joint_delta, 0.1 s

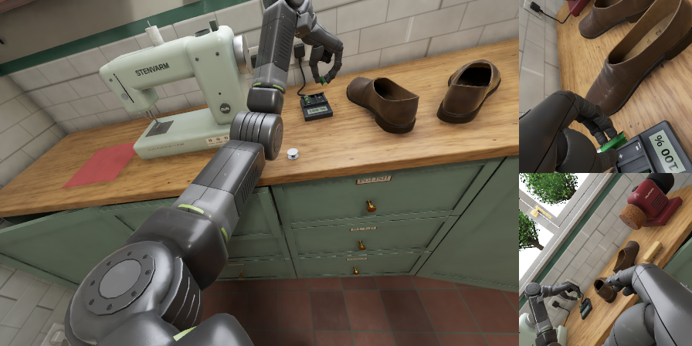R joints 62 50 -12 130 -89 52 -88, 454 -95 1056, -13 99 -5, 99 13 -6, 96, tips 15 -12 123, 21 106 124, 4 106 125, -13 107 122, -28 104 102. L joints 96 33 -2 53 32 -107 -48, 659 472 931, 0 20 -98, -85 52 10, 9, tips 14 -34 124, 24 -59 125, 6 -59 125, -10 -43 56, -22 -42 51. Torso joints 112. Camera 191 72 1180, 31 66 -68, 77 -60 -23

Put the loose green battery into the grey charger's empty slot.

R506504499503501499506500 L504501500501500496501491t501490497i499505499m499504498r500501500l500500500 T498
